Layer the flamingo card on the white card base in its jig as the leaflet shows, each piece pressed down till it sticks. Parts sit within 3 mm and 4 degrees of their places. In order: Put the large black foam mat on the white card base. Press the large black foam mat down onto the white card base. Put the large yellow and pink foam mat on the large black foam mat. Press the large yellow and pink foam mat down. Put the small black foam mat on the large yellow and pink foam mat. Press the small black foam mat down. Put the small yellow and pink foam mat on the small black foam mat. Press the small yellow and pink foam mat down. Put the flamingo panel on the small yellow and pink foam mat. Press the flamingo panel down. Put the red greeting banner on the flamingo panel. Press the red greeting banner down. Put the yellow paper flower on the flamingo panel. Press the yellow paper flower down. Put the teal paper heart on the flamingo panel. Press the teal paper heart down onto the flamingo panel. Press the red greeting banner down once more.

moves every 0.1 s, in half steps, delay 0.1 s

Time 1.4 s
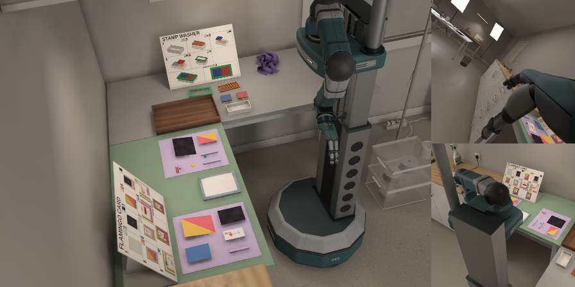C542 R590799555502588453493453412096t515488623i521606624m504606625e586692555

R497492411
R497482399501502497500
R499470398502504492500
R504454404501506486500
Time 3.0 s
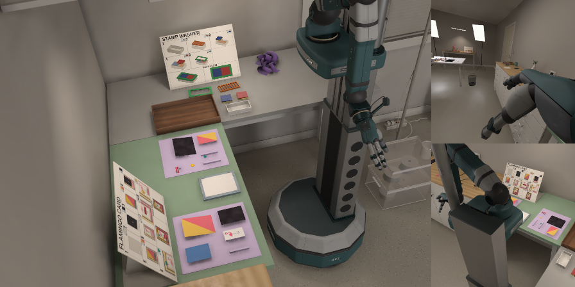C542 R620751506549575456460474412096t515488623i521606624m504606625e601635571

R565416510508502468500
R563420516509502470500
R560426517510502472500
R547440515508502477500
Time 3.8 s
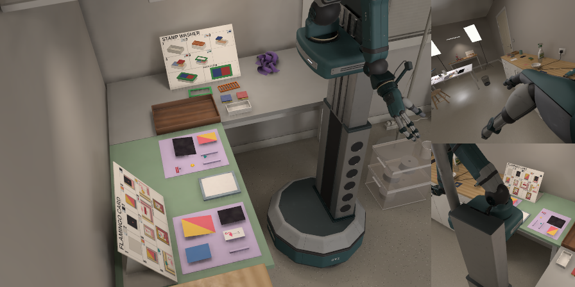C542 R642724511572557460452499412096t515488623i521606624m504606625e605615591

hold
hold
hold
R500502500
R500508500e500508500
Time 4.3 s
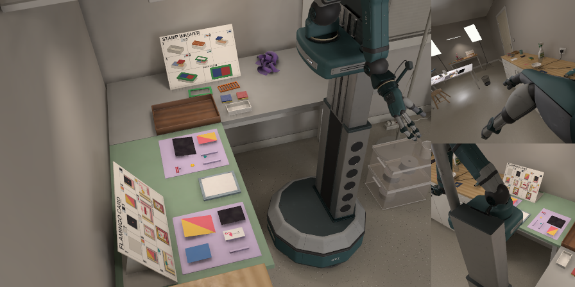C542 R642724511572557460452500412096t515488623i521606624m504606625e606615591

R500516500e500516500
R500524500e498526501
R500530500e500532500
R500540500e500538500
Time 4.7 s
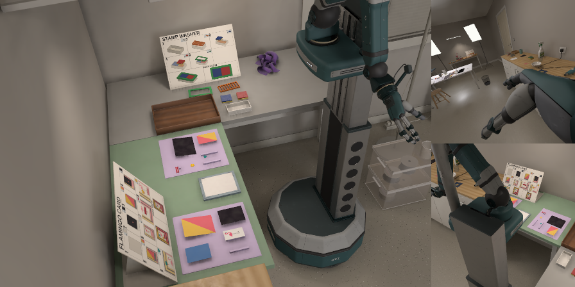C542 R642728511572557460452500412096t515488623i521606624m504606625e606618590

R500546500e501546497
R500554500e503550494
R500550500e502548495
R500542500e500544500
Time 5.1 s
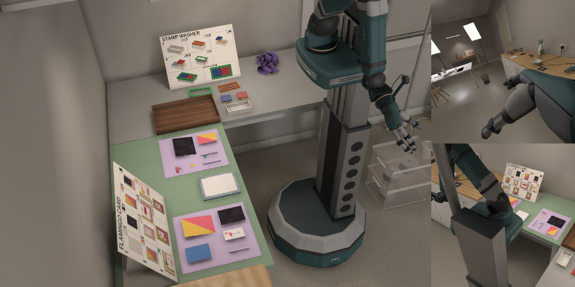C542 R642738511572557460452500412096t515488623i521606624m504606625e606628589

R499542503e500542500
R499540503e500542500
R500542500e500542500
R500544500e500544500
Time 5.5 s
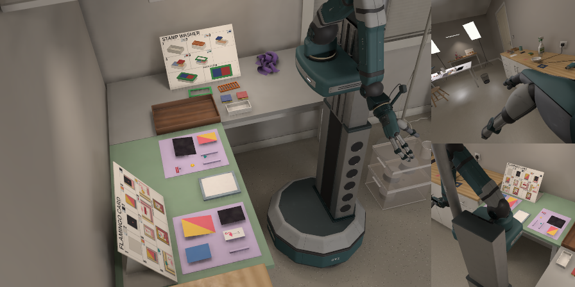C542 R642747511572557460452499412096t515488623i521606624m504606625e606637589

R500544500e500544500
R500542500e500542500
R500540500e499540503
R500542500e500542500
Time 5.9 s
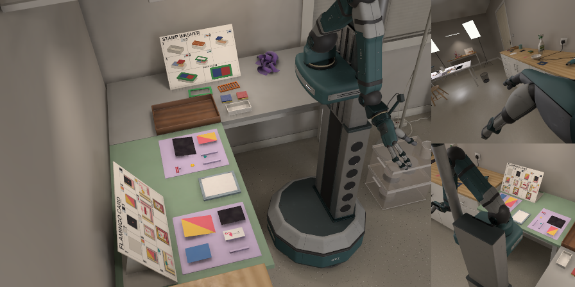C542 R642757511572557460452500412096t515488623i521606624m504606625e606647589

R500542500e500542500
R500542500e500542500
R498542501e500542500
R499540503e499540503
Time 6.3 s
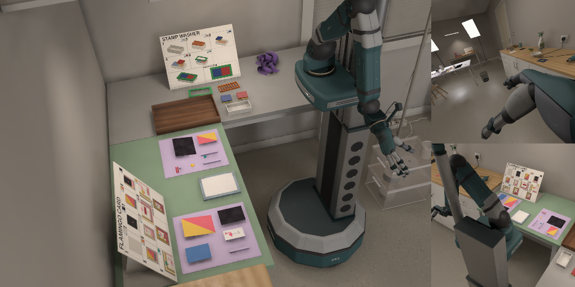C542 R642766511572557460452500412096t515488623i521606624m504606625e606656589

R501542502e499542503
R500546500e502546499
R500542500e500544500
R500540500e499540503
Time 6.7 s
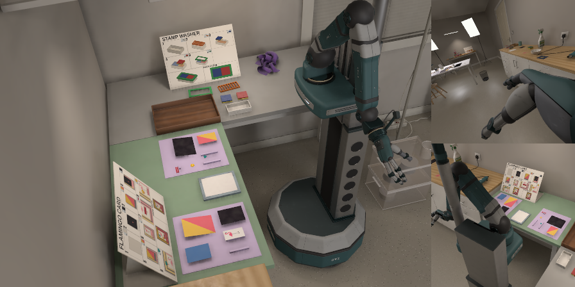C542 R642775511572557460452500412096t515488623i521606624m504606625e606665589

R500542500e500542500
R500544500e501544497
R500540500e500540500
R500540500e500540500
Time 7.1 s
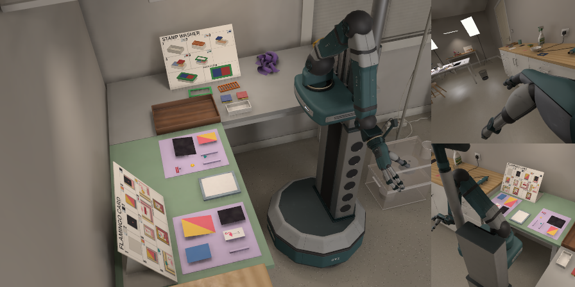C542 R642784511572557460452500412096t515488623i521606624m504606625e606674589

R499540503e500542500
R500540500e500542500
R500538500e499540503
R500534500e497538506
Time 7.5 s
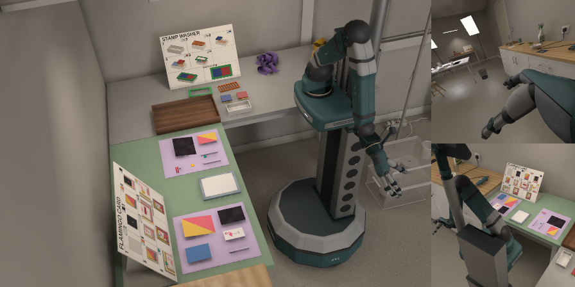C542 R642793511572557460452500412096t515488623i521606624m504606625e606683589

R498526501e496530509
R500516500e498520505
R500508500e500510500
hold
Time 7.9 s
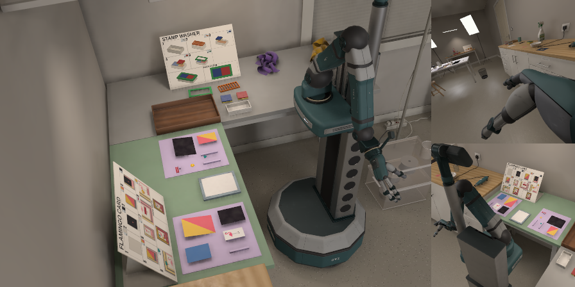C542 R642797511572557460452499412096t515488623i521606624m504606625e605689591

hold
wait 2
B500500496
B500500490
B500500482
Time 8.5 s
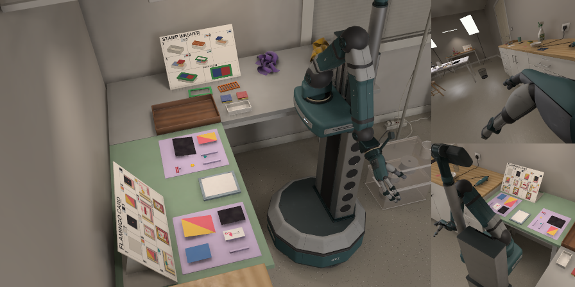C542 R642798511572557460452499412096t515488623i521606624m504606625e605689591

B500500476
R498500501 B500500470
B500500464
B500500458
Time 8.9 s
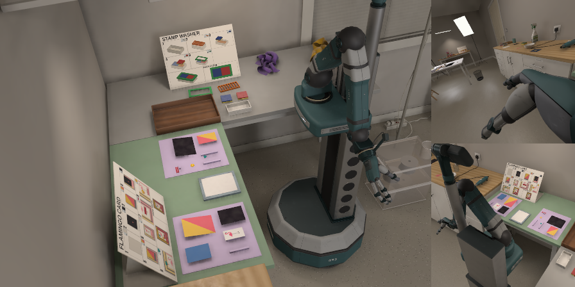C542 R633798508569557455446500416096t515488623i521606624m504606625e602689591

B500500453
B500500447
B500500442
R498500501 B500500437
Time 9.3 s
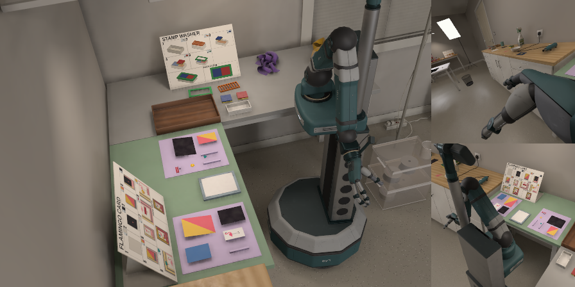C542 R614798506562557446435499424096t515488623i521606624m504606625e595689591

B500500433
B500500429
B500500425
B500500422
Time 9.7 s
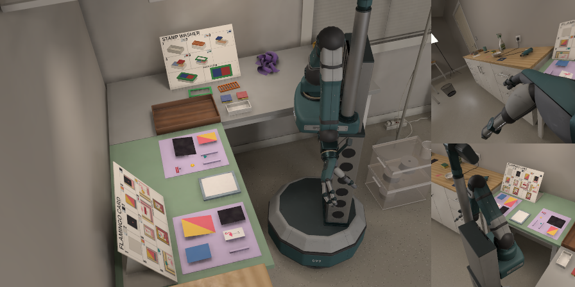C542 R587798506550557435421499438096t515488623i521606624m504606625e584689594

R498500501 B500500419
B500500417
B500500415
B500500414
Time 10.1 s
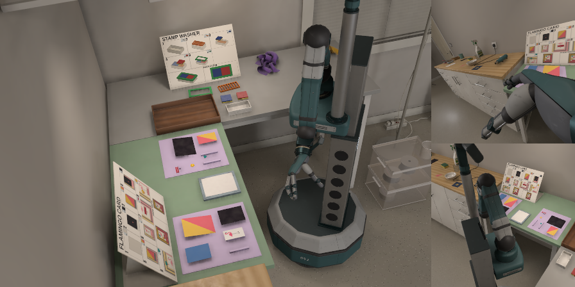C542 R555798514534557425409499459096t515488623i521606624m504606625e573689600

B500500413
B500500412
B500500413
B500500413
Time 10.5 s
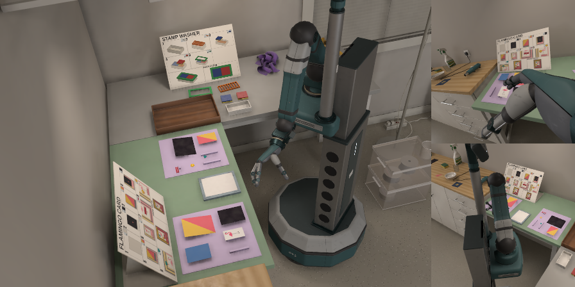C542 R523798531513557419401499483096t515488623i521606624m504606625e563689609

B500500415
B500500416
B500500418
B500500420
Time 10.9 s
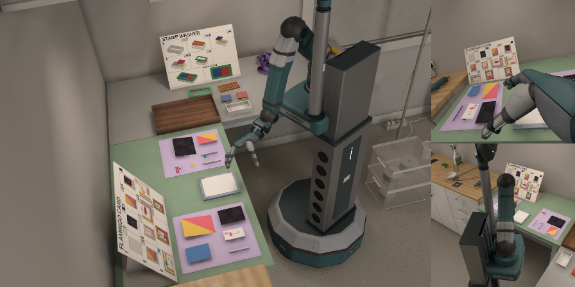C542 R497798555493557418400499508096t515488623i521606624m504606625e556689620

B500500423
B500500427
B500500432
R500500500 B500500436
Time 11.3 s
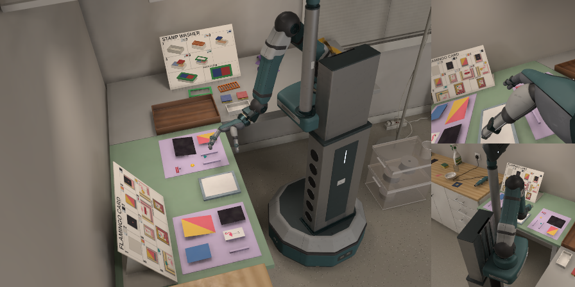C542 R480798581474557422405499531096t515488623i521606624m504606625e552689632

B500500440
B500500445
B500500451
B500500457
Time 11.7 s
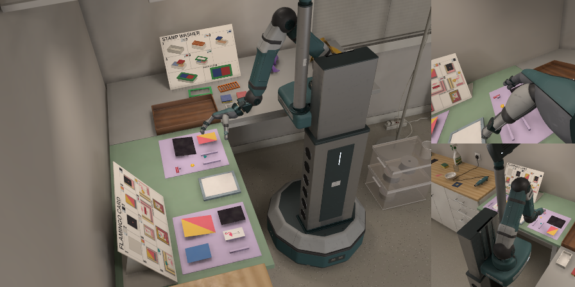C542 R471798604461557428412500548096t515488623i521606624m504606625e550689641

R502500499 B500500462
B500500468
B500500475
B500500481
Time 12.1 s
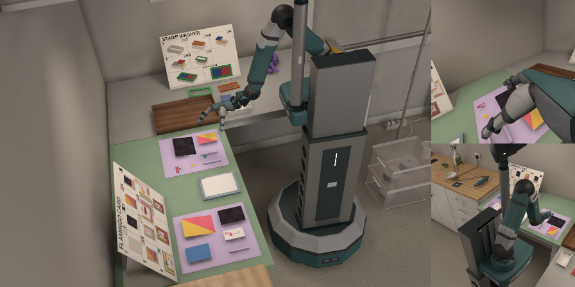C542 R467798620453557433418500557096t515488623i521606624m504606625e550689647

B500500487
R499500498 B500500494
hold
hold
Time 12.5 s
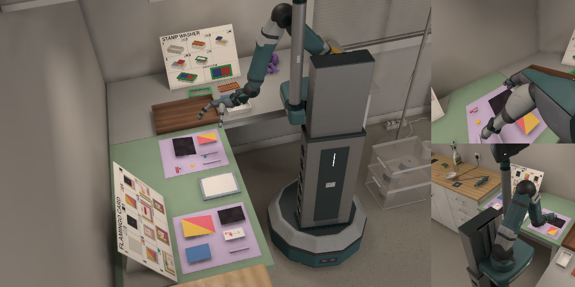C542 R466798625450557435420500561096t515488623i521606624m504606625e550689650

hold
hold
Rt509505502i500504498m500501500
Rt540530500i501512494m500511498
Rt559560485i504528483m500527493
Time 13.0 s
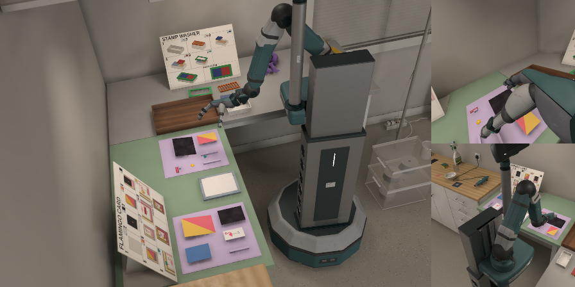C542 R466798625450557435420500560096t520490624i521606624m504607625e550689649

Rt549585465i505536474m500535486
Rt508589452i505530476m500530483
Rt483563463i503514486
Rt483530481i501504495m500509492
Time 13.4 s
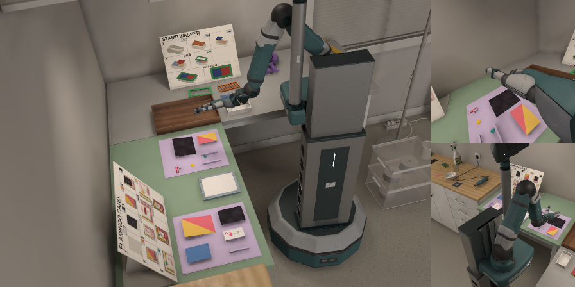C542 R466798625450557435420500560045t575583587i526641600m504644611e550689649

Rt490508496i498495505m500501499
Rt495493506i492473520m500477514
Rt490478512i490441527m500423513
Rt481464511i494421518m502401477
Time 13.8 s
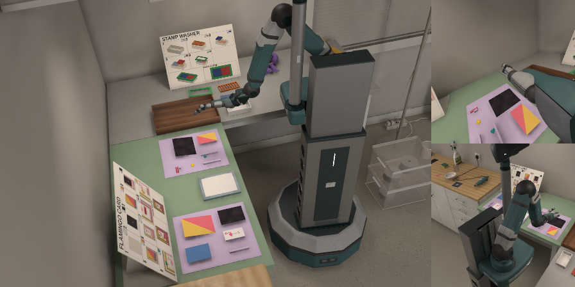C542 R466798625450557435420500560018t558597581i521624615m504636616e550689649

Rt470455500i498437505m502423457
Rt473464494i500464497m502467459
Rt481476493
Rt492491497i500494498m501498493
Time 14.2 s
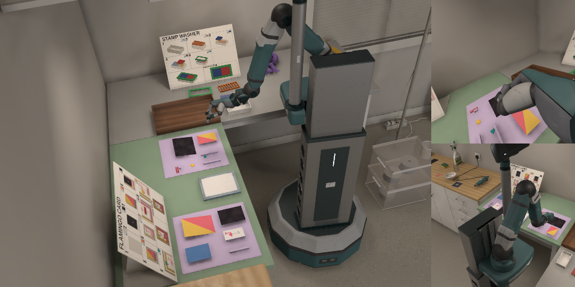C542 R466798625450557435420500560000t529551585i517552626m506544581e550689649

Rt497498498i501497499m501500495
R497504499504498500500t497499498i500498499
R495508498509496500500i500499500
R491516496516492500500
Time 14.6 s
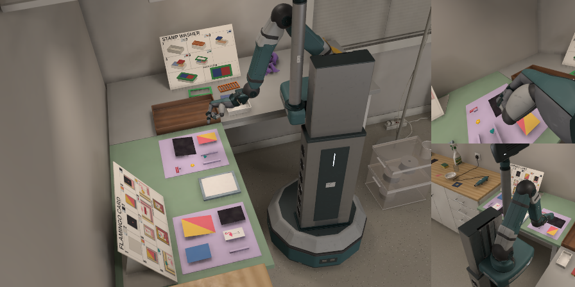C542 R466798625451559436420498560000t522545581i517549625m507544575e550690649

R487524493524486498500
R484528491529484498500
R481530490531482499500
R482530492531480499500
